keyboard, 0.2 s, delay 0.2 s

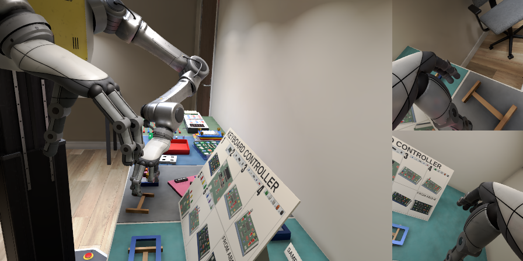R -137 137 349, 5 100 0, 99 -5 -14, 104, tips 9 -10 133, 25 112 135, 7 113 135, -11 113 131. L -132 398 737, -2 100 0, 38 0 93, 83, tips 11 -2 135, 25 -101 136, 7 -101 135, -11 -43 70. Base. Camera 480, 2 28 96, 100 -6 0

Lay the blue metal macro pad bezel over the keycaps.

R> s1 L> d5 s34 q16 z3 thumb 1 -1 1 index 0 0 -1
